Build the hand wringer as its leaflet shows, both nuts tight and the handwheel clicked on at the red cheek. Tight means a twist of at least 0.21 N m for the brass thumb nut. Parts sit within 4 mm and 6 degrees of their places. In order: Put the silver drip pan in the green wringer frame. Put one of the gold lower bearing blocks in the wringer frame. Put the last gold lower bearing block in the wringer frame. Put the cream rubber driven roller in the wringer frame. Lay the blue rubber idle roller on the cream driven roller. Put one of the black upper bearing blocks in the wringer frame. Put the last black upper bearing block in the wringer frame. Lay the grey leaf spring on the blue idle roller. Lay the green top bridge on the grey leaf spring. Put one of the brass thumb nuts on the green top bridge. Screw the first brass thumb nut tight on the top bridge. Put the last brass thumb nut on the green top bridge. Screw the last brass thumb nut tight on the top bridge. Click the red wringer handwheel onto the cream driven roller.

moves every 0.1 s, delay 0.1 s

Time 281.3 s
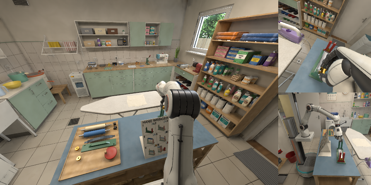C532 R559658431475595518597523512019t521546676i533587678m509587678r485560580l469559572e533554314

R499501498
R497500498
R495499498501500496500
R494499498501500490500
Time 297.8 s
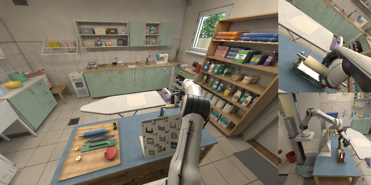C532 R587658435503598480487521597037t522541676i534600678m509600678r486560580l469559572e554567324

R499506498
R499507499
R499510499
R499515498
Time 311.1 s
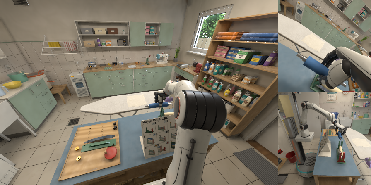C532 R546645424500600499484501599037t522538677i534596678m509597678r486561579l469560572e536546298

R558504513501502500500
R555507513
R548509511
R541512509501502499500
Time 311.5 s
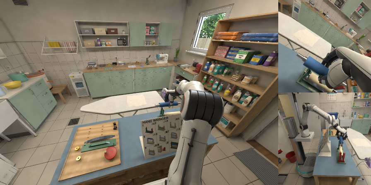C532 R571647431499600499485501599037t522538677i534596678m509597678r486561579l469560572e545552307

R531514507
R521515505
R510514502
R503510500
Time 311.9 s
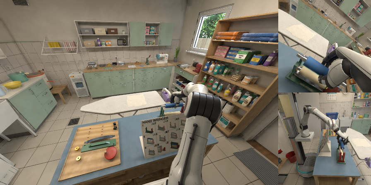C532 R585655435499600499487501599037t522538677i534596678m509597678r486561579l469560572e553559314

R500503499
hold
hold
hold
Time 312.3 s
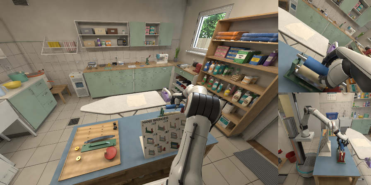C532 R587658435499600500487500599037t522538677i534596678m509597678r486561579l469560572e554560315

hold
R498497498
R497497498
R497496498
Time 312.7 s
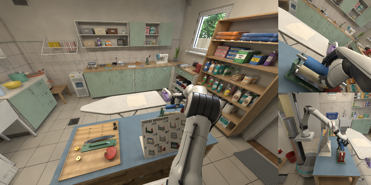C532 R586659435500600500487500599037t522538677i534596678m509597678r486561579l469560572e553560315

hold
hold
hold
R500501498
R500505497500501500500
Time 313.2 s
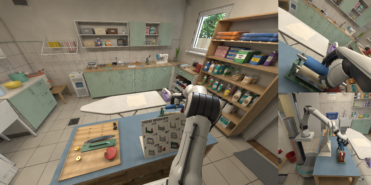C532 R586658435500600500487500599037t522538677i534596678m509597678r486561579l469560572e553559315

R500508497
R499507499
R499509499
R499511499
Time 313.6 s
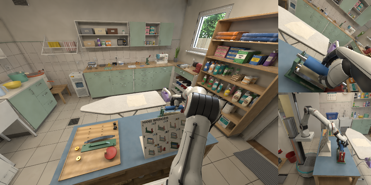C532 R586663435499600500488500599037t522538677i534596678m509597678r486561579l469560572e554560316

R499514498
R499516498
R499513498
R499509498
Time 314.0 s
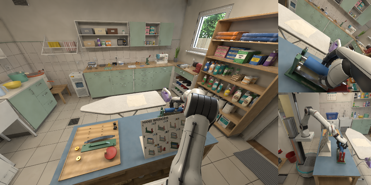C532 R586671435499600500488500599037t522538677i534597678m509597678r486561579l469560572e555562318

R500505498
R500504498
hold
hold
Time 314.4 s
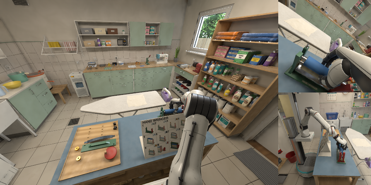C532 R586674435499600500488500599037t522538677i534597678m509597678r486561579l469560572e555563319

hold
R499499498t503526492i498487496m499487495
Rt501509498i499496499m500496499
Rt500499500i500501500m500501500
Rt500499500i500501500m500501500
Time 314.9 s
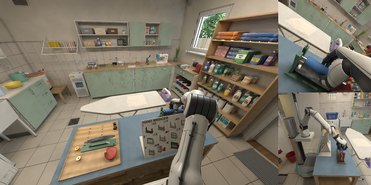C532 R586674435500600500488500599038t522538677i534597678m509598678r486561579l469560572e555563319

Rt500498500i500501500m500501500
Rt500498500i500502500m500501500
Rt500496500i500503500m500503500
Ri500503500m500504499
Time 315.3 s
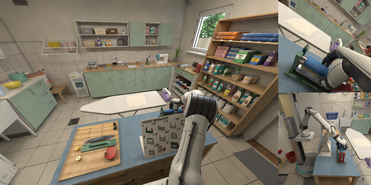C532 R586674435500600500488500599044t522535677i534600678m509600679r486561579l469560572e555563319

Rt500497500i500501500m500502500r500499501l500499501
Rt500499500i500499500m500499500r500498506l501497504
R500498499r500498505l502496506
R500493499r500498509l501498507
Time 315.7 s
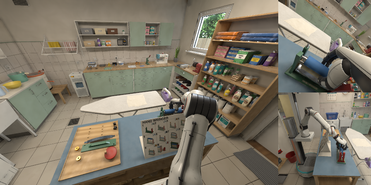C532 R586674435499600500488500599049t521532677i534602678m509602678r486559583l469557575e555563319

R499487499
R499481499r500499506l500500504
R499478499
R500478499r500500503l500500503
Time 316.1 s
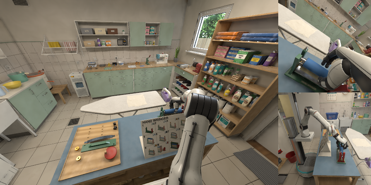C532 R586669435500600500488500599048t521532677i534601678m509602678r486557591l469556582e555562318

R499481499l501500502
R499489499
hold
Rl500500501
